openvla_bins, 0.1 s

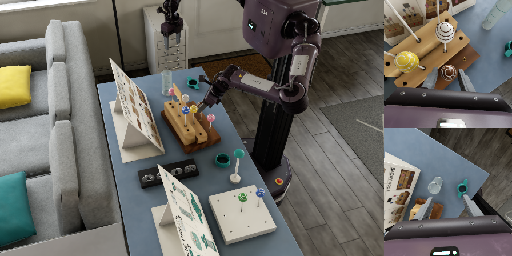R -94 -411 1779, -2 70 72, 64 -54 54, 70. L 44 -100 1687, -48 48 73, 32 -68 66, 46. Base. Camera 1257, 2 -70 -71

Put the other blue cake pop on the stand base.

128 128 128 128 128 128 162 134 124 118 128 128 128 108 128 128 128
